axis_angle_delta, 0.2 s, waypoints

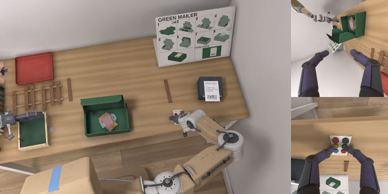R 383 -455 17, 37 -3 -93, 9 100 0, 32, tips 0 -22 146, 0 27 147. L 447 201 251, 10 -94 -34, 19 35 -92, 57, tips 0 37 146, 0 -36 147. Base. Camera 11 -199 1438, 34 -7 -94, -19 -98 0

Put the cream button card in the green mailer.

right position: 0.0 0.0 2.1; rotation: -0.01 0.76 -0.64 0.1; gripper: 1.7; thumb: 0.0 0.9 -0.3; index: 0.0 -1.2 -0.3
left position: 0.0 0.0 0.0; rotation: -0.81 -0.55 0.21 0.3; gripper: 5.8; thumb: 0.0 0.0 0.0; index: 0.0 0.0 0.0
